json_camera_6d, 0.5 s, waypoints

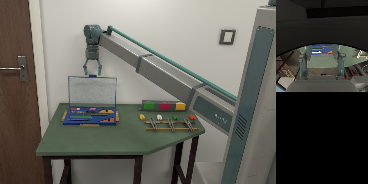R -253 -107 1364, -6 93 36, 99 2 11, 62. Camera 630, 6 -93 -36
{"arm": {"position": [-0.253, -0.107, 1.364], "rotation": [-0.093, -0.363, 0.927, 0.994, 0.021, 0.108], "gripper": 0.062}}

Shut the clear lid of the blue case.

{"arm": {"position": [-0.254, -0.102, 1.370], "rotation": [-0.092, -0.371, 0.924, 0.994, 0.027, 0.110], "gripper": 0.039}}
